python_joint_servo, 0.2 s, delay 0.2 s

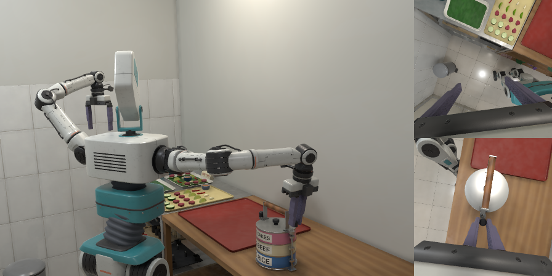R joints 72 124 -77 79 -70 93 -104, 125 -692 1017, 9 16 -98, 87 -50 0, 21. L joints 13 138 11 96 142 -105 12, 299 395 1285, 0 0 -100, 0 -100 0, 128. Torso joints 392. Base. Camera -1226 -1109 1568, 86 49 -17, 49 -87 -3
right.servo_j([1.257, 2.164, -1.349, 1.370, -1.218, 1.615, -1.822])
right.gripper.move(0.021)
left.servo_j([0.224, 2.416, 0.187, 1.671, 2.478, -1.837, 0.215])
left.gripper.move(0.128)
torso.move(0.392)
base.move(0.000, 0.000, 0.000)

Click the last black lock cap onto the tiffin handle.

right.servo_j([1.266, 2.174, -1.383, 1.430, -1.214, 1.574, -1.785])
right.gripper.move(0.000)
left.servo_j([0.224, 2.417, 0.188, 1.671, 2.479, -1.837, 0.215])
